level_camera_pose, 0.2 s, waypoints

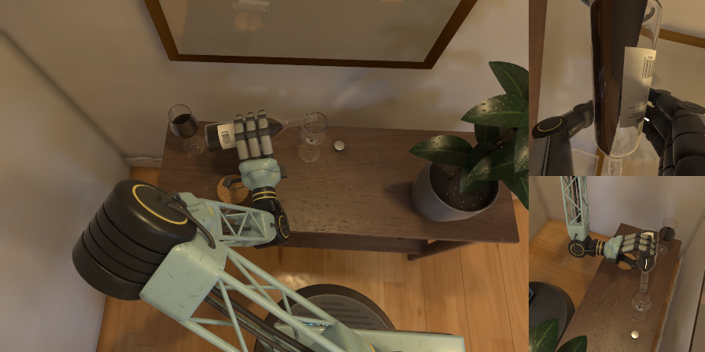R -47 878 448, -13 -1 99, -14 -99 -2, 63, tips 0 -41 175, 30 45 178, 0 45 178, -30 45 178. Camera 1858, -2 94 33, 100 2 0
R488719362487499599486401498063t500500500i500500500m500500500r500500500

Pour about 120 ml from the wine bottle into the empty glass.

R488719362487500599487401498048t500528492i500484497m500484497r500483497
